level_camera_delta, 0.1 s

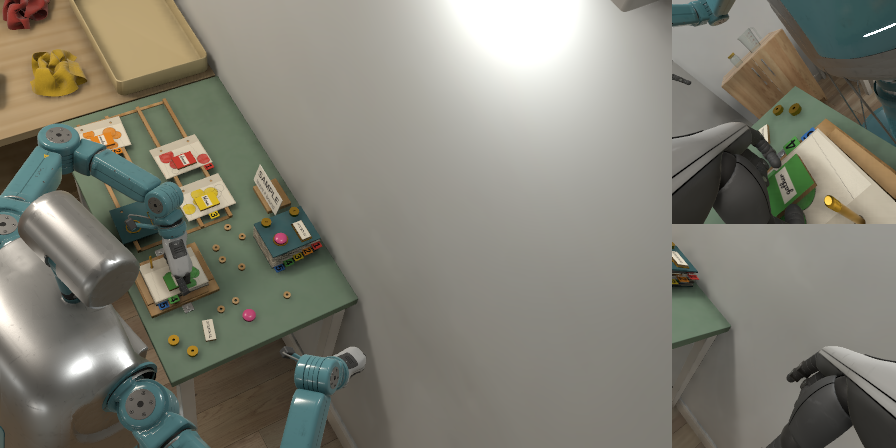R 197 1491 628, 0 100 0, 77 0 64, 72, tips 15 -12 123, 16 106 124, 6 44 74. L -185 1639 919, -2 100 -2, -49 0 87, 31, tips 15 -15 107, 17 -78 108, 6 -44 63. Base. Camera 1665, 10 82 56, 99 -12 0

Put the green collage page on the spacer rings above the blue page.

R500500500500500500499t500500500i500500500m500500500 L501491500500499500494t501495499i500506500m500501511 B500500500
